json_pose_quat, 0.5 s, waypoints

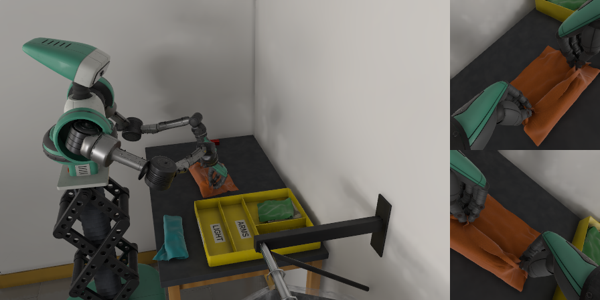R 500 -10 43, -33 11 -94, 93 20 -30, 0, tips 12 39 125, 18 50 125, 3 50 125, -13 47 122, -28 49 109. L 486 154 53, -39 -9 -92, -92 16 37, 0, tips 15 -42 125, 21 -55 126, 3 -49 127, -13 -47 121, -28 -49 109. Base. Camera 246 -1619 1069, 17 87 -47, 98 -20 -3
{"right": {"position": [0.500, -0.010, 0.043], "rotation": [0.166, -0.628, -0.758, 0.062], "gripper": 0.000, "thumb": [0.012, 0.039, 0.125], "index": [0.018, 0.050, 0.125], "middle": [0.003, 0.050, 0.125], "ring": [-0.013, 0.047, 0.122], "little": [-0.028, 0.049, 0.109]}, "left": {"position": [0.486, 0.154, 0.053], "rotation": [0.180, 0.642, -0.739, -0.094], "gripper": 0.000, "thumb": [0.015, -0.042, 0.125], "index": [0.021, -0.055, 0.126], "middle": [0.003, -0.049, 0.127], "ring": [-0.013, -0.047, 0.121], "little": [-0.028, -0.049, 0.109]}, "base": [0.000, 0.000, 0.000]}

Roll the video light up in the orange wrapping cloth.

{"right": {"position": [0.502, -0.011, 0.040], "rotation": [0.166, -0.628, -0.757, 0.067], "thumb": [0.017, 0.061, 0.116], "index": [0.020, 0.037, 0.120], "middle": [0.004, 0.046, 0.123], "little": [-0.027, 0.050, 0.109]}, "left": {"position": [0.488, 0.154, 0.049], "rotation": [0.184, 0.642, -0.738, -0.099], "thumb": [0.017, -0.064, 0.116], "index": [0.020, -0.043, 0.121], "middle": [0.004, -0.042, 0.123], "ring": [-0.013, -0.046, 0.121]}}
